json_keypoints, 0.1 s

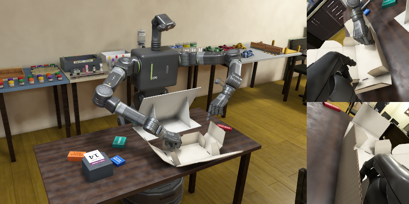R 480 -120 22, 2 22 -97, 37 90 21, 0, tips 8 38 104, 21 47 105, 6 45 63, -11 43 56, -22 41 51. L 504 121 185, 1 -1 -100, -15 99 -1, 71, tips 15 12 123, 15 -104 124, 6 -43 78, -10 -40 66, -21 -39 60. Base. Camera 1576 -886 885, -80 45 -40, 48 88 3
{"right": {"points": [477.2, -146.3, 138.9, 475.9, -128.7, 19.8, 483.3, -110.6, 24.1], "thumb": [8.4, 37.7, 103.6], "index": [20.5, 47.4, 104.5], "middle": [6.1, 45.3, 63.0], "ring": [-10.5, 43.1, 56.0], "little": [-22.0, 41.5, 50.9]}, "left": {"points": [503.5, 122.0, 304.7, 497.6, 166.1, 184.3, 510.8, 76.4, 185.0], "thumb": [15.3, 12.0, 123.1], "index": [15.5, -104.5, 124.2], "middle": [6.0, -43.0, 78.4], "ring": [-9.9, -40.4, 66.2], "little": [-21.2, -39.2, 59.7]}, "base": [0.0, 0.0, 0.000]}

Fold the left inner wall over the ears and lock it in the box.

{"right": {"points": [475.4, -146.3, 131.0, 473.7, -129.2, 11.7, 481.3, -110.6, 16.1], "thumb": [18.5, 45.6, 100.6], "index": [20.8, 42.5, 101.8], "middle": [6.1, 45.1, 62.9], "ring": [-10.6, 43.1, 55.5], "little": [-21.6, 41.6, 51.1]}, "left": {"points": [503.9, 121.8, 304.4, 498.0, 166.2, 184.1, 511.3, 76.0, 184.7], "thumb": [15.5, 12.7, 123.4], "index": [15.1, -105.9, 124.4], "middle": [5.7, -43.7, 74.1], "ring": [-10.0, -40.4, 65.4], "little": [-20.6, -38.7, 59.8]}, "base": [0.0, -0.1, 0.000]}
